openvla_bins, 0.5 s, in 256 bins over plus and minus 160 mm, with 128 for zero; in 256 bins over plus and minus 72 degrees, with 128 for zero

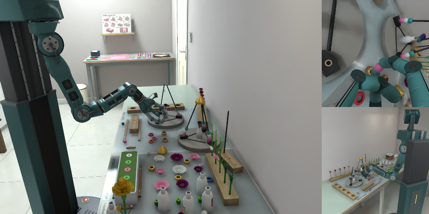R 10 66 1339, 75 66 -4, 1 -8 -100, 22, tips 0 29 104, 14 8 149, -12 7 154. Base. Camera 620, -3 -93 -36

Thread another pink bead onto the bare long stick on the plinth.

110 130 133 153 144 142 13 128 128 128 128 128 128 128 128 128 128 128 128
